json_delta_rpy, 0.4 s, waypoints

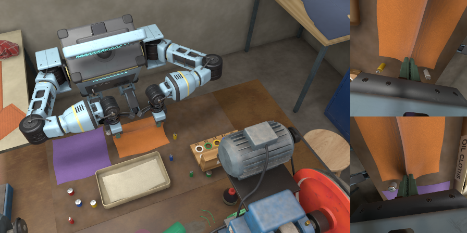R 410 -51 52, 0 0 -100, 100 0 0, 3. L 419 149 52, 1 0 -100, -100 0 -1, 2. Base. Camera 1292 -89 1239, -58 22 -78, 37 93 -1

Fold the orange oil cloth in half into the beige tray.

{"right": {"position": {"x": 0.7, "y": 0.0, "z": 37.8}, "grip": 0.04}, "left": {"position": {"x": -0.1, "y": 0.2, "z": 38.5}, "rotation": {"roll": 0.1, "pitch": 0.0, "yaw": 0.0}, "grip": 0.00}, "base": {"forward": 0.0, "left": 0.2, "turn_left": 0.0}}
